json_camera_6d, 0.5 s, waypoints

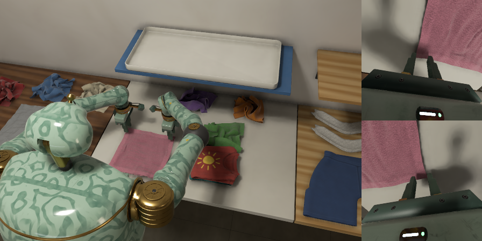R -43 63 1526, 4 66 75, 25 -73 64, 30. L -254 31 1572, 4 67 74, -24 73 -64, 29. Base. Camera 1217, -4 -67 -74
{"right": {"position": [-0.043, 0.063, 1.526], "rotation": [-0.968, -0.159, 0.192, 0.246, -0.731, 0.636], "gripper": 0.030}, "left": {"position": [-0.254, 0.031, 1.572], "rotation": [0.971, 0.147, -0.189, -0.235, 0.730, -0.642], "gripper": 0.029}, "base": [0.000, 0.000, 0.000]}

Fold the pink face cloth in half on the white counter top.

{"right": {"position": [-0.041, 0.072, 1.534], "rotation": [-0.969, -0.165, 0.185, 0.246, -0.735, 0.631], "gripper": 0.034}, "left": {"position": [-0.253, 0.036, 1.580], "rotation": [0.971, 0.143, -0.191, -0.234, 0.731, -0.642], "gripper": 0.034}, "base": [0.000, 0.000, 0.000]}
